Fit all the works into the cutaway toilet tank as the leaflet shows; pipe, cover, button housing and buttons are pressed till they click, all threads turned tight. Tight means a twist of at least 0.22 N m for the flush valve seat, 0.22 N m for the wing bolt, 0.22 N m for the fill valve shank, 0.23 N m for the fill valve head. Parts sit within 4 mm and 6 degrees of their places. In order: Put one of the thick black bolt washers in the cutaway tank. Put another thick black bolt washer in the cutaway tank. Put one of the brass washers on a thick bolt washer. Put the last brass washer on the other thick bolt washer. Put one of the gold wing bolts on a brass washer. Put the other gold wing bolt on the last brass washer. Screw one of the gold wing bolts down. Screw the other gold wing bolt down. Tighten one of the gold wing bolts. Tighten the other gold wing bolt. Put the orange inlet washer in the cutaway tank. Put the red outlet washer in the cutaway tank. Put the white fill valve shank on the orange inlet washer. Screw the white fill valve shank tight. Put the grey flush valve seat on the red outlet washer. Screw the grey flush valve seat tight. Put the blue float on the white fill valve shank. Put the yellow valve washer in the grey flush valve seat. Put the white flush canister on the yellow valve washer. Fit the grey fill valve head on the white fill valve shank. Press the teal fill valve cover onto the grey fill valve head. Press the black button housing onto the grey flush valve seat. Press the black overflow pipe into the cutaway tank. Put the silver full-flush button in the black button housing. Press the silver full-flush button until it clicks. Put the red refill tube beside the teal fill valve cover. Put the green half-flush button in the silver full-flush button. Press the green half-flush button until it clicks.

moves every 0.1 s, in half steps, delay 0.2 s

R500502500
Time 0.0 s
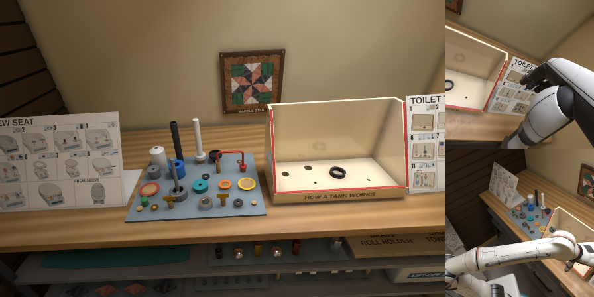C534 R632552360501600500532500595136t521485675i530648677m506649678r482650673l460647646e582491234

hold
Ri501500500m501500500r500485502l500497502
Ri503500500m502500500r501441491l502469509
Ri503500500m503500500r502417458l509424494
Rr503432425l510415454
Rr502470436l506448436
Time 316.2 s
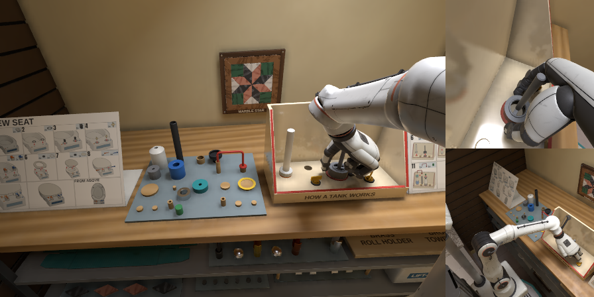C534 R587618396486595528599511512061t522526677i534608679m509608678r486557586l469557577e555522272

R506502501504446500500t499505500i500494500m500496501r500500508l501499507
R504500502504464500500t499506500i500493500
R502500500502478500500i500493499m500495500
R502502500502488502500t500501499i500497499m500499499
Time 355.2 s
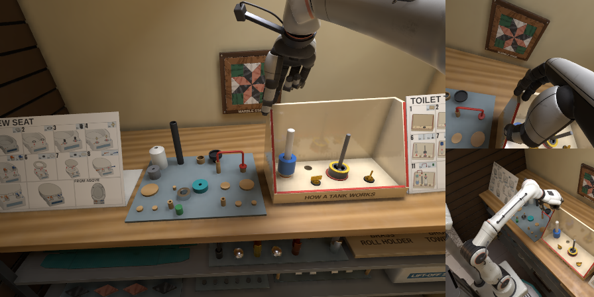C534 R521559398481598505524499597064t521524677i534609678m509609678r486557594l470555584e556522266

R397528537502464502500
R399532538502464502500
R398532534502464502500
R398532532502464502500
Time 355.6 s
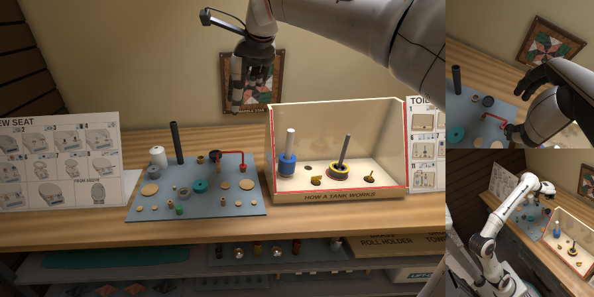C534 R499562405482598500498500600064t521524677i534609678m509609678r486557594l470555584e551523279

R396532531502464502500
R396534531502464502500
R398534528502466502500
R398536529502466502500
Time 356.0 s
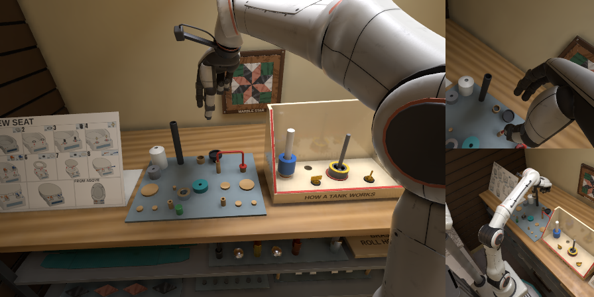C534 R477568412484599495471500596064t521524677i534609678m509609678r486557594l470555584e543526294

R398538529502466504500
R400546528502468504500
R404552528502470502500
R408560526502472502500
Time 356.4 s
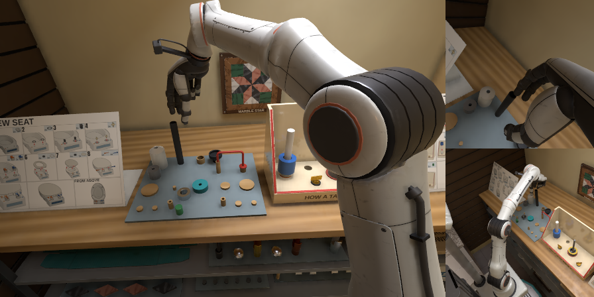C534 R455575417486599492447500585064t521524677i534609678m509609678r486557594l470555584e533534310

R416570523500474502500
R431582520500476502500
R449588514502480502500
R473576510502486504500
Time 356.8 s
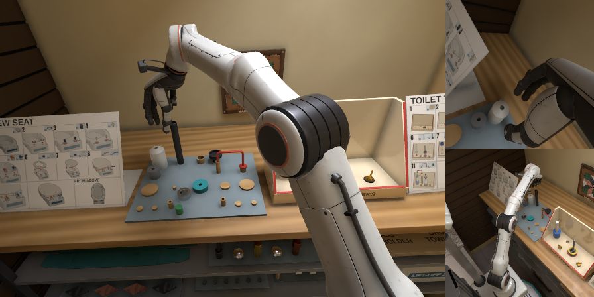C534 R436588422490599489431501572064t521524677i534609678m509609678r486557594l470555584e522548324

R490554505500490504500
R500530502
hold
hold
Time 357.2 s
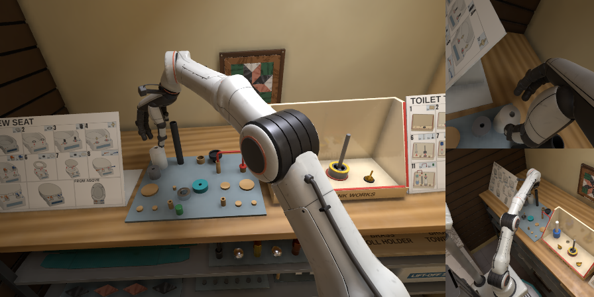C534 R430602424490599488423500564064t521524677i534609678m509609678r486557594l470555584e520552327

hold
hold
hold
hold
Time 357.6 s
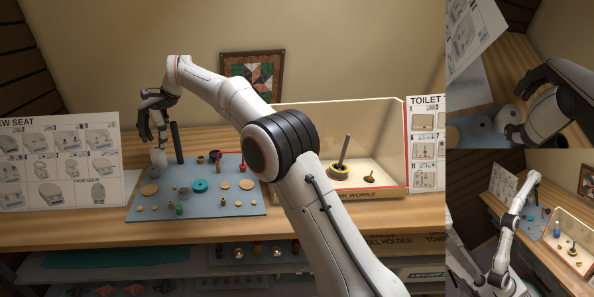C534 R430603424490599488424499564064t521524677i534609678m509609678r486557594l470555584e520551327

R502500500
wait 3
R502518498502500500500
R502538498
R502548496500500498500
R502544498
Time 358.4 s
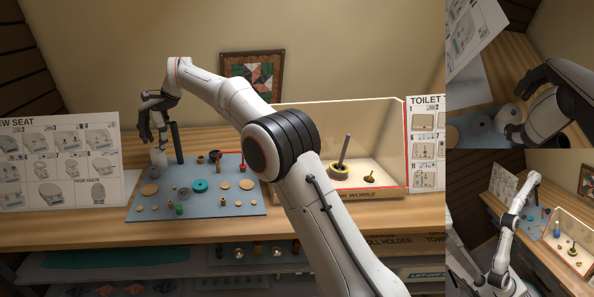C534 R430607424490599489424499564064t521524677i534609678m509609678r486557594l470555584e520551326

R502534498
R502522498
R502510500
hold
